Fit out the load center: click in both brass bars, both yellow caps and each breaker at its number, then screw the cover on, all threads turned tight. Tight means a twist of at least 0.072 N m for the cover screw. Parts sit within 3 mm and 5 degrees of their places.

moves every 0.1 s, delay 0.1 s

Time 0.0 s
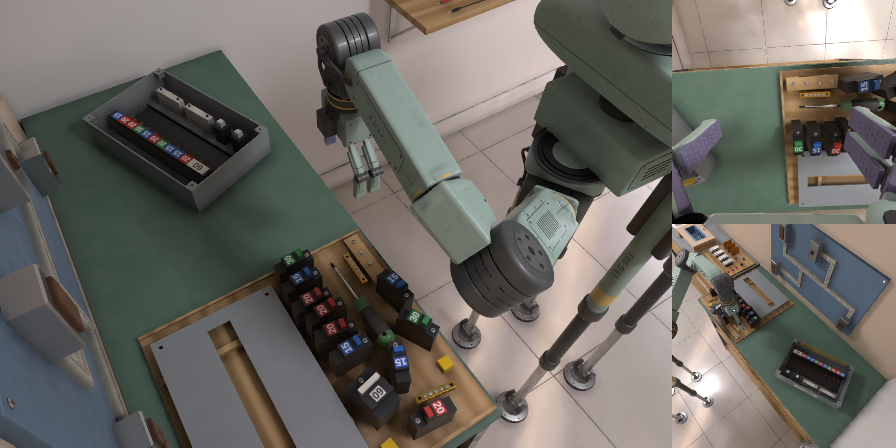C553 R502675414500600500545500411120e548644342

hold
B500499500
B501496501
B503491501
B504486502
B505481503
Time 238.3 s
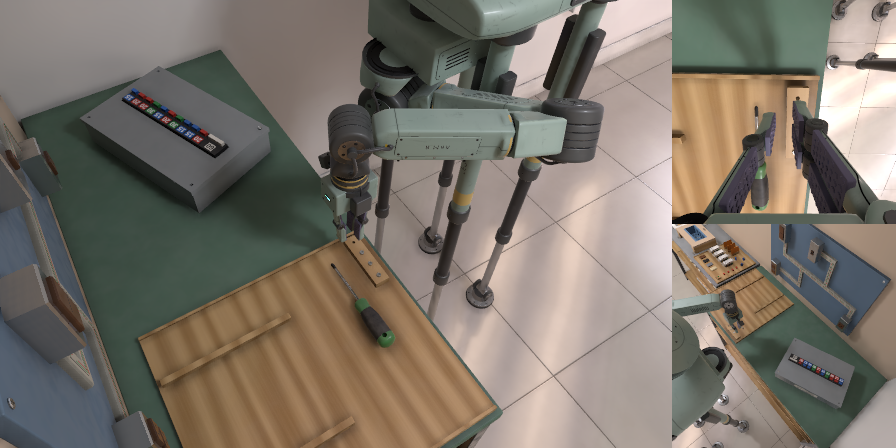C553 R504710405500600500582500557017e594658419

R505513500
hold
R500500500500500500500
hold
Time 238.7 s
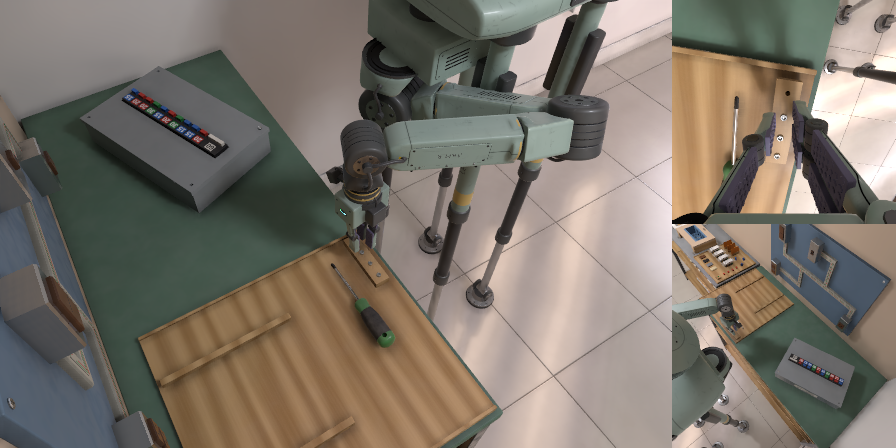C553 R508716405500600500577500564017e597661422

hold
hold
R500507500
R500513500
R500515501
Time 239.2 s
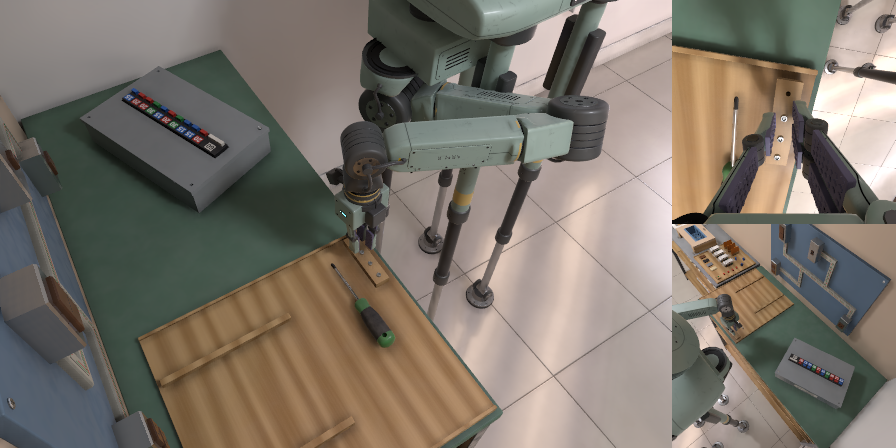C553 R508718404500600500577500564017e597661422

R500511500
R500506500
R500502500499500500483
hold
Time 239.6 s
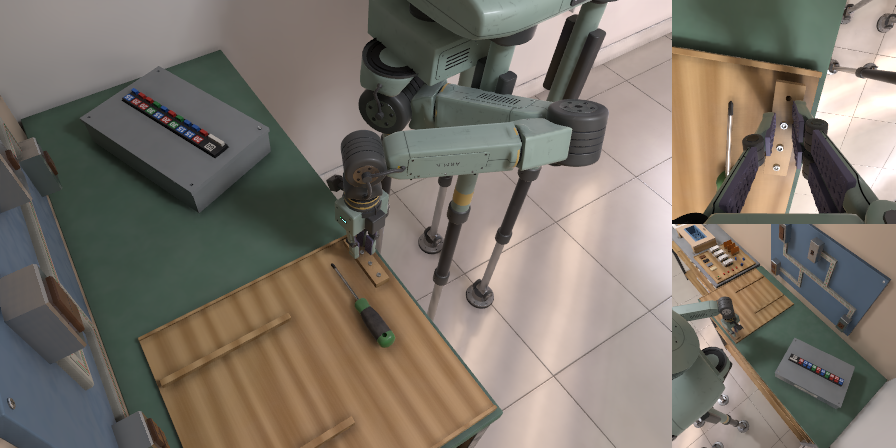C553 R508721404500600500577500564017e597663421

R500501500500500500500
hold
hold
hold
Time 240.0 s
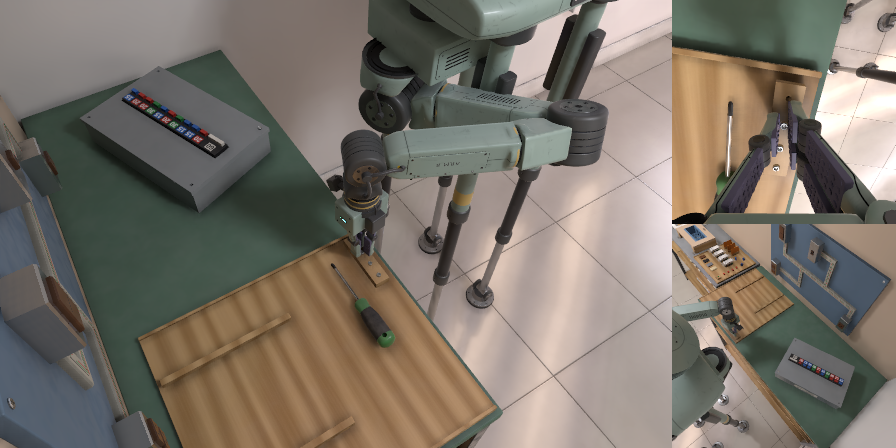C553 R508722404500600500577500564008e597663421

hold
hold
R500500500
R500497500
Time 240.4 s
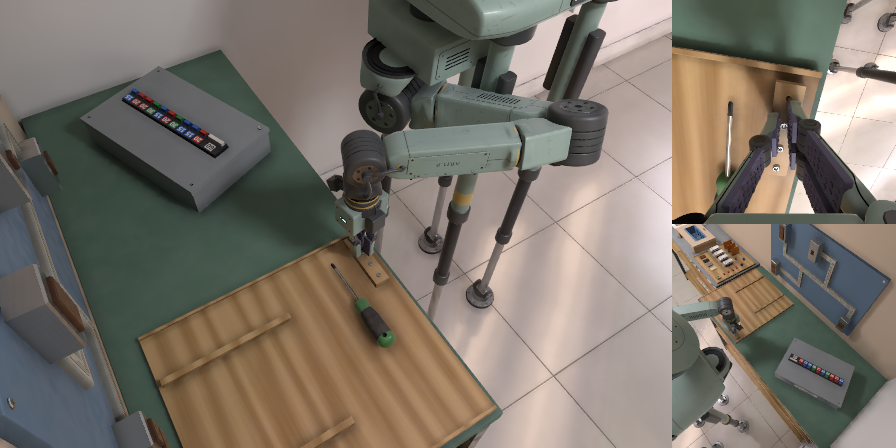C553 R508722404500600500577500564007e597663421

R500495500
R500492500
R500491500
R500489500
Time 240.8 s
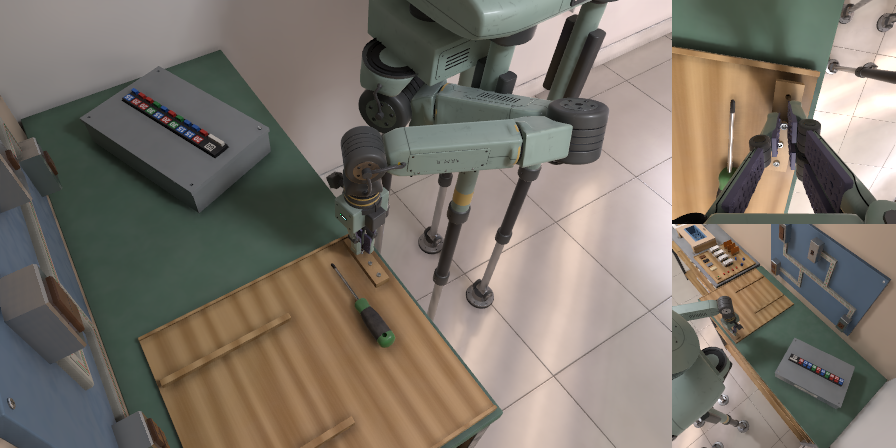C553 R508719405500600500577500564007e597662422

R499487500
R497483500500499500500
R493478500500497500500
R481472502500491500500
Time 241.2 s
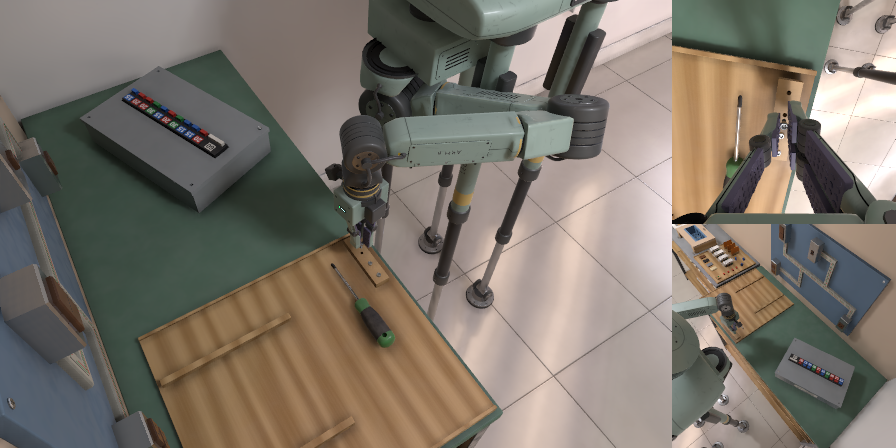C553 R507712405500600500576500565007e596659422

R466468503500484500500e469475477
R454473505500478500500e458481465
R447480507500475500500e450491457
R445487509500473500500e445500455
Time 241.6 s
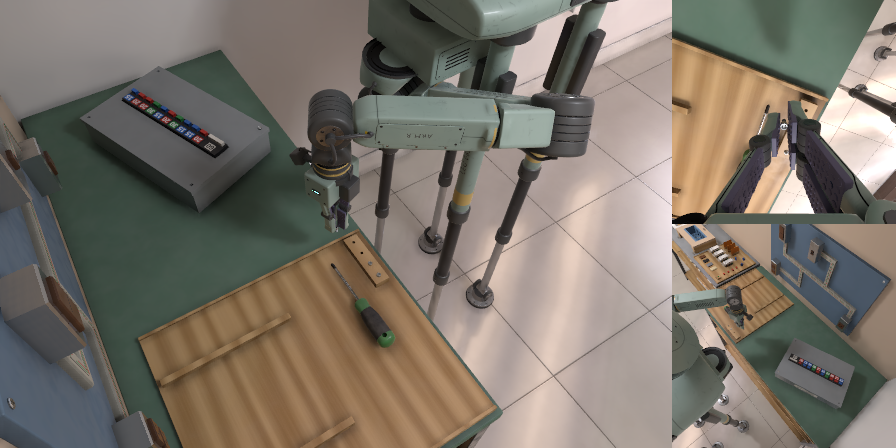C553 R493701406501600500558500581007e585651414

R444492510500472501500e443500461
R444495512500471501500e442497469
R444497514500471501500e441496475
R444498515500471501500e438504476
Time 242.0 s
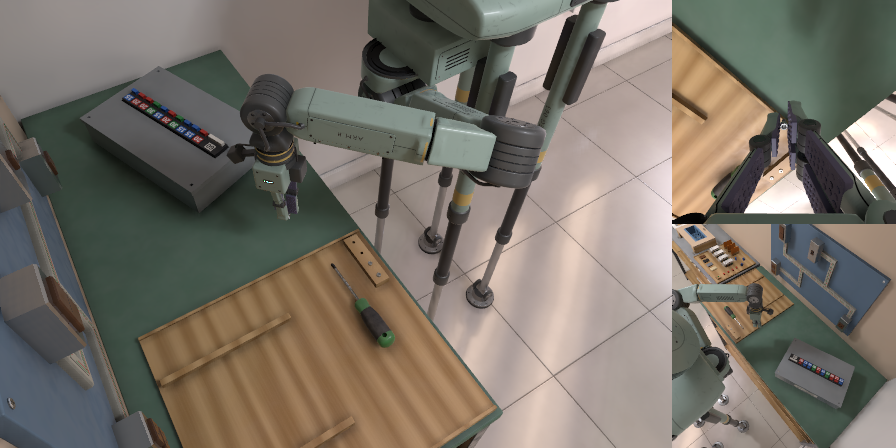C553 R470698411501600500523500597007e561650398

R445500516500471501500e439502483
R445501518500470501500e439500489
R445500520499470501500e439499494
R446500521499470501500e439505496
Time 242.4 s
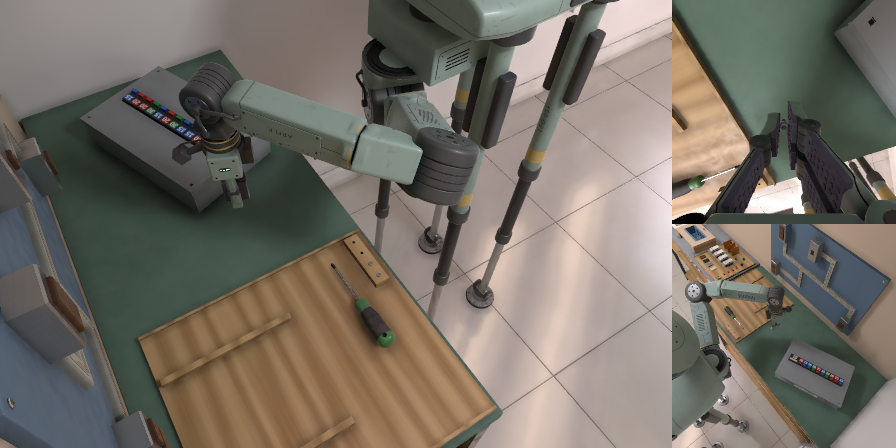C553 R448698418501600501482500598007e535650390

R447501523500470501500e441503502
R448501524500470501500e442505506
R449500526499470501500e444499512
R450500527499470501500e448496517
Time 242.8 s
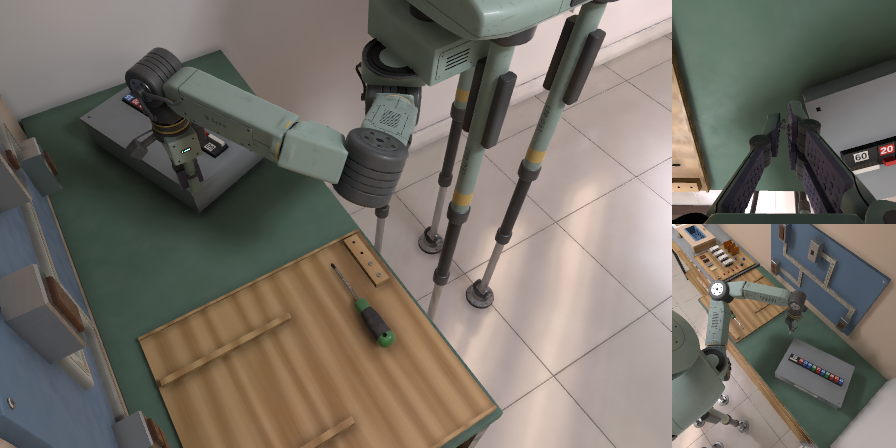C553 R426698428501600501443500582007e510651391

R451500529500470501500e447501519
R452501530500470501500e449504521
R452501532500470501500e451500526
R454500533499471501500
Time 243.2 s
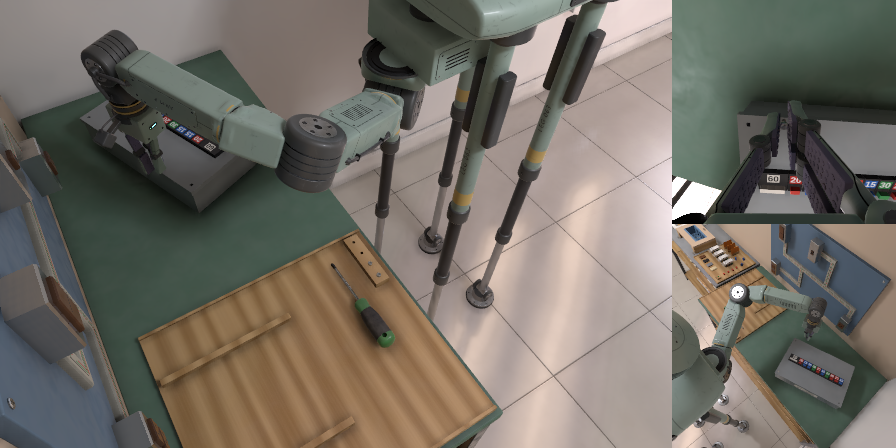C553 R406698440501600500414501552007e488651399

R454500535500470501500
R456501535500471501500
R457500536500471501500
R457500539499471501500
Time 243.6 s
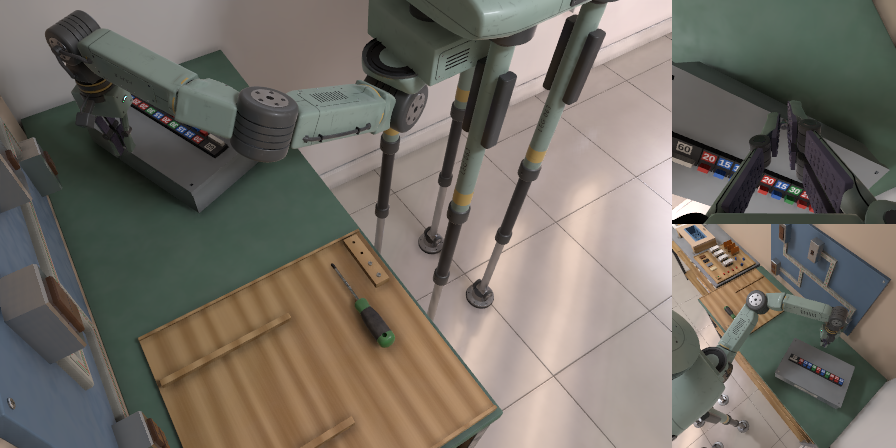C553 R387698455501600501401501513007e469649413

R458500540499471501500
R460501540499471501500
R461501541500471502500
R462502541500472502500
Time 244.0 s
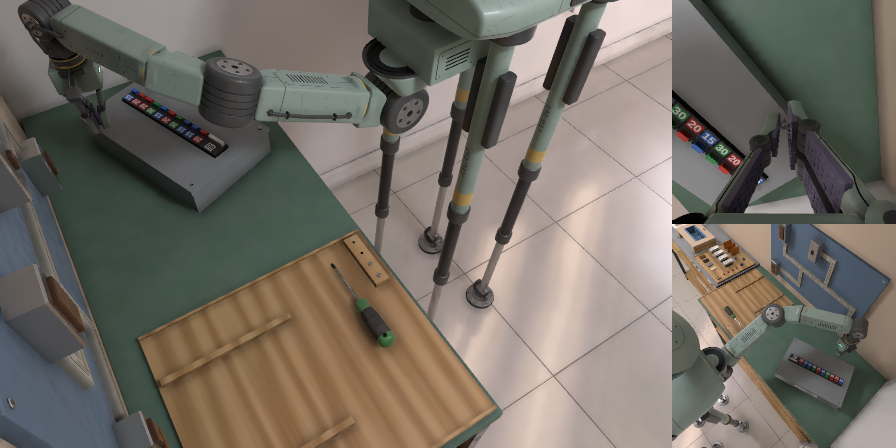C553 R371698472501600500404501472007e453650433

R465503538500475501500
R474508529500481501500
R485512517499488501500
R493509506
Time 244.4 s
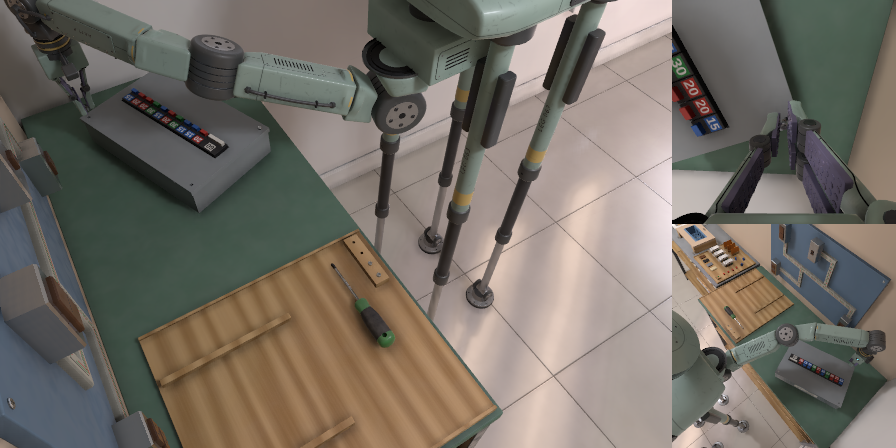C553 R358700486501600500417501444007e443656457

hold
R499500499
hold
hold
R500506499
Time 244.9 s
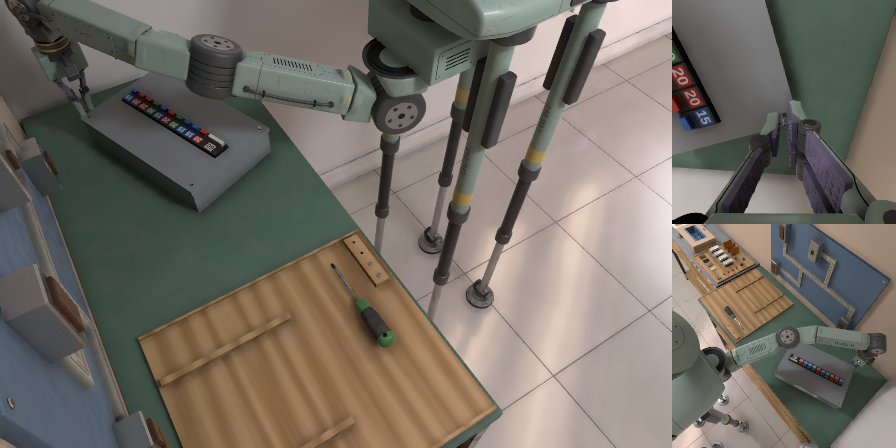C553 R357701487500600500419500442007e442657459

R499511499
R499513499
R500510500
R500506501
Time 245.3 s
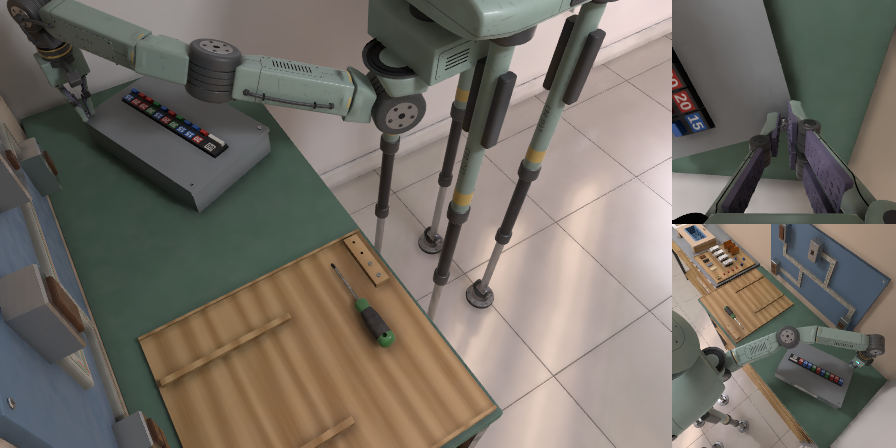C553 R357705487500600500419500442007e441658458

hold
R500500500
hold
hold
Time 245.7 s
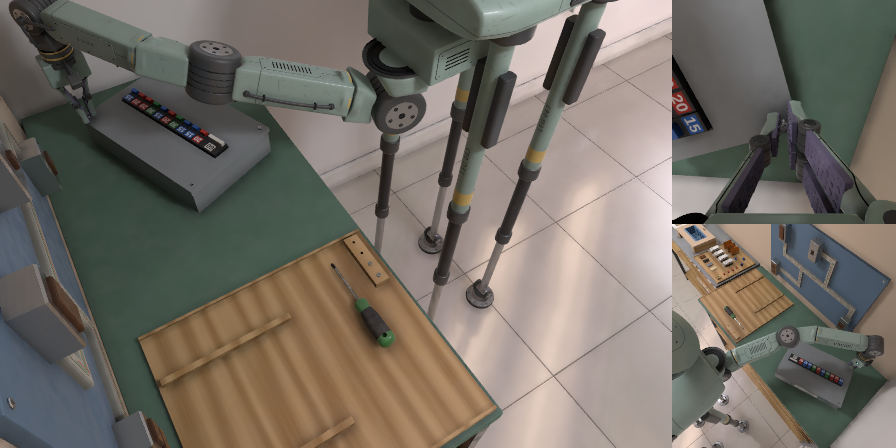C553 R357706487500600500419500442007e441659458

R500502500
R500504500
R500505500
R500503500500502500500
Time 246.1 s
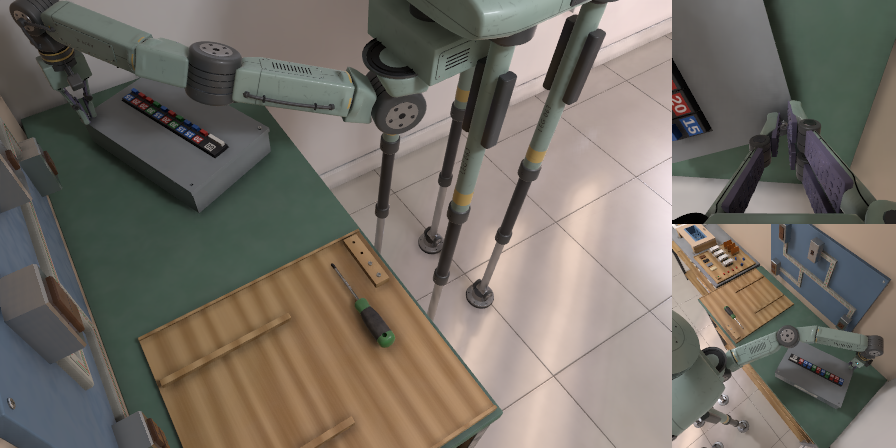C553 R357707487500600500419500442007e441659457

R499502499500513500500
R498502499500527500500
R497502499500543500500
R497502499500553500500
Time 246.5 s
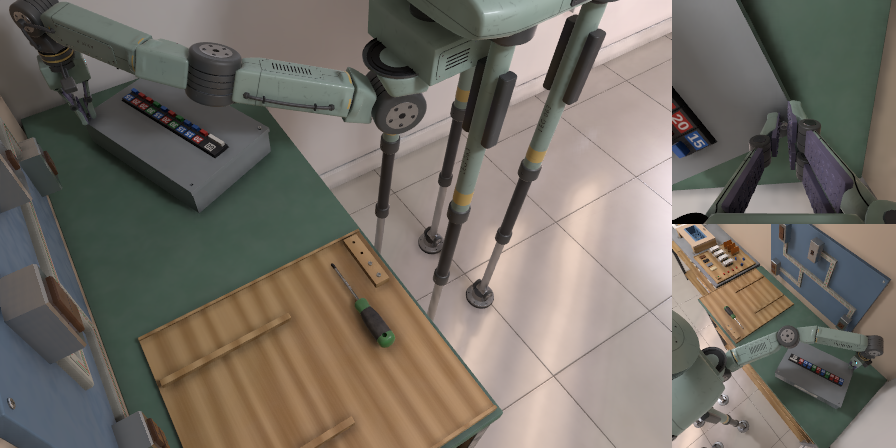C553 R357707487500600500407500463007e441660457

R496502500500559500500
R496502500500560500500
R497502501500560500500
R497502502500560500500
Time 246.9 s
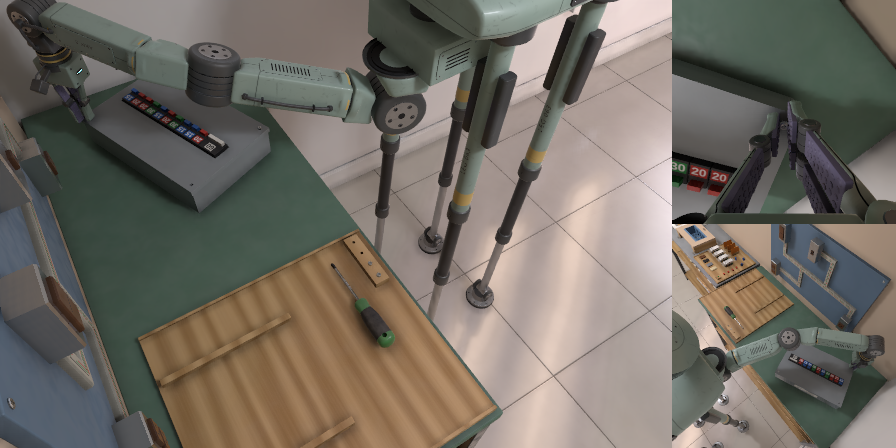C553 R356707487500600500414500551007e440662460

R497502502500559500500
R498501502500558500500
R498501503500560500500
R499501503500559500500
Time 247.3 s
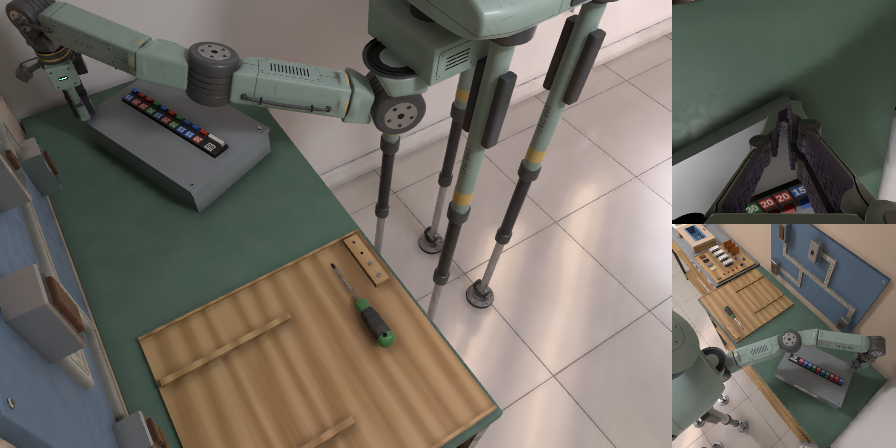C553 R355707488500600500471500596007e440663461

R500501503500558500500
R500501503500560500500
R501501503500559500500
R501501502500558500500
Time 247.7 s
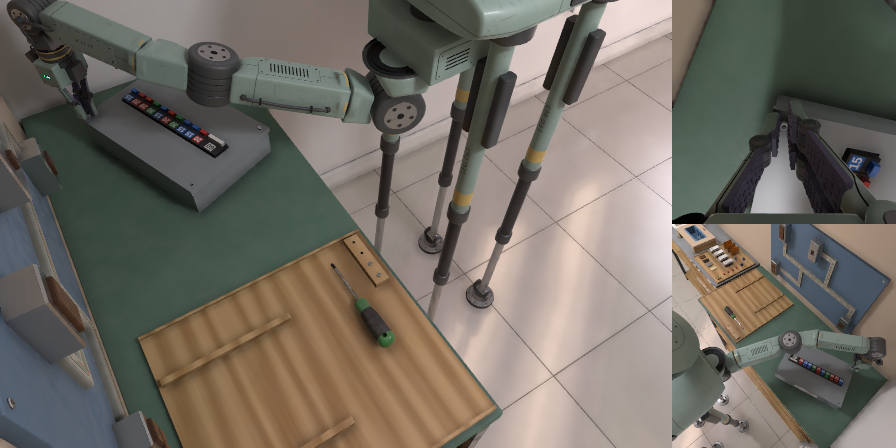C553 R355707489500600500551500586007e439663462

R502501502500558500500
R502501501500559500500
R503501501500558500500
R503501500500559500500
